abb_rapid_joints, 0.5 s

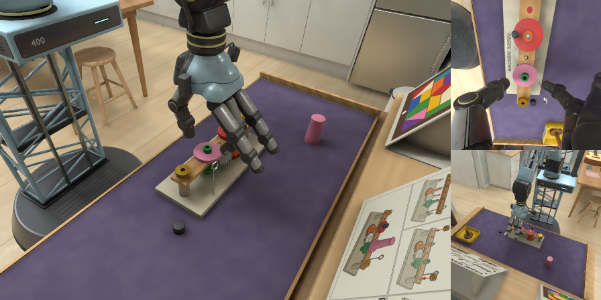R joints 10 33 3 107 -3 40 -2, 695 -87 924, 1 0 -100, 100 -6 1, 63, tips 0 -44 176, 30 124 157, 0 42 178, -30 125 157. Torso joints 492. Camera 934 -464 1277, -35 67 -65, 87 49 4
MoveAbsJ [10.4,33.3,3.3,106.8,-2.9,39.6,-2.0], vmax, fine, tool0;
g_MoveTo 62.8;
Set_thumb [0.0,-44.2,175.8];
Set_index [30.3,124.4,157.2];
Set_middle [0.0,41.9,177.6];
Set_ring [-30.3,124.7,156.9];
Set_torso [492.0];

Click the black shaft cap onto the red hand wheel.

MoveAbsJ [20.1,34.3,7.3,100.8,-6.1,44.9,-23.6], vmax, fine, tool0;
g_MoveTo 43.8;
Set_thumb [0.0,-34.8,175.9];
Set_index [30.3,124.5,156.2];
Set_middle [0.0,33.1,177.6];
Set_ring [-30.3,124.7,155.9];
